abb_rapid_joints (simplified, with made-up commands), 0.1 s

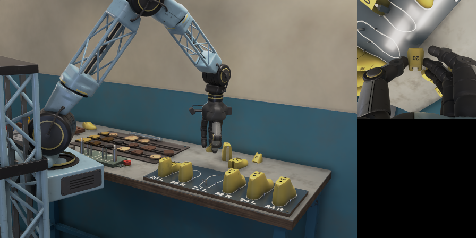R joints 36 29 32 107 -20 49 -49, 672 -119 117, 1 0 -100, 58 81 0, 29, tips 0 -30 176, 30 33 178, 0 23 179, -30 33 178. Torso joints 454. Base. Camera -521 -1236 594, 65 72 -23, 75 -66 3
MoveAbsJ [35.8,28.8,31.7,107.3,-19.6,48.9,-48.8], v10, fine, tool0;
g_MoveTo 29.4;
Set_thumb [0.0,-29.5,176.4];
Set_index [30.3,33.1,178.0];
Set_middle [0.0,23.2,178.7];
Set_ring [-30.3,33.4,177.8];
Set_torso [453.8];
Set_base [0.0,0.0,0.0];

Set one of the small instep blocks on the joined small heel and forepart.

MoveAbsJ [33.0,25.2,28.1,111.6,-15.8,46.8,-27.7], v200, fine, tool0;
g_MoveTo 14.6;
Set_thumb [0.0,-22.7,174.4];
Set_index [30.3,33.8,178.0];
Set_middle [0.0,11.7,174.8];
Set_ring [-30.3,33.3,177.8];
